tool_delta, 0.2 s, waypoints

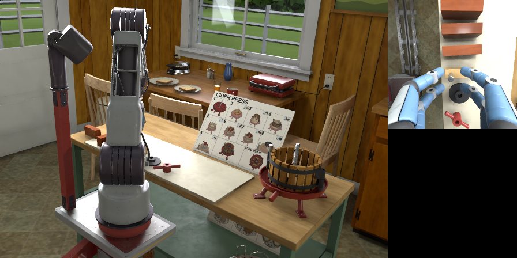R -244 624 1569, -13 98 12, 64 -1 77, 30, tips 18 -23 147, 18 23 147, -18 23 147, -18 -24 147. Base. Camera 759, 2 36 93, 100 -4 0

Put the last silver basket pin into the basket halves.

R505497505500501500501i500500500m500500500r500500500 B500500500
